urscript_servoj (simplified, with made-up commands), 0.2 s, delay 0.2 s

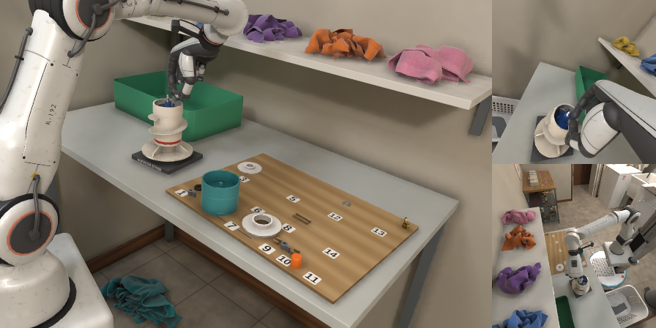R joints -21 20 81 16 86 -94, 536 355 199, -19 6 -98, 12 99 3, 0, tips 25 52 155, 26 80 156, 9 64 90, -14 61 81, -31 59 73. Torso joints 373. Base. Camera 19 -666 572, 54 71 -44, 82 -57 8
servoj([-0.3705, 0.3405, 1.4132, 0.2776, 1.5082, -1.6368])
rq_move(255)
set_thumb([0.025, 0.052, 0.155])
set_index([0.026, 0.080, 0.156])
set_middle([0.009, 0.064, 0.090])
set_ring([-0.014, 0.061, 0.081])
set_little([-0.031, 0.059, 0.073])
set_torso([0.373])
set_base([0.000, 0.000, 0.0000])

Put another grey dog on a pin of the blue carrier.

servoj([-0.3759, 0.3484, 1.4236, 0.2771, 1.4932, -1.6250])
set_thumb([0.025, 0.056, 0.153])
set_index([0.027, 0.076, 0.154])
set_middle([0.009, 0.063, 0.091])
set_ring([-0.014, 0.061, 0.080])
set_little([-0.030, 0.059, 0.073])
